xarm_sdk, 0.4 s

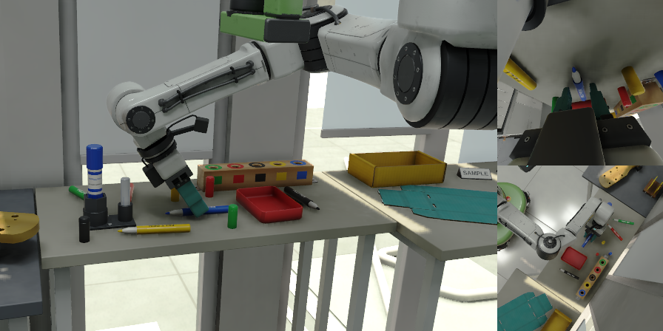R 821 72 23, -9 -54 -84, 99 -16 0, 37. Camera -99 500 420, 83 -48 -30, -48 -87 7
arm.set_servo_cartesian([821.5, 71.9, 22.6, -179.8, 33.1, 80.8])
arm.set_gripper_position(330)

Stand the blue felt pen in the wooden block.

arm.set_servo_cartesian([821.3, 71.7, 20.2, -179.9, 33.1, 80.8])
arm.set_gripper_position(0)
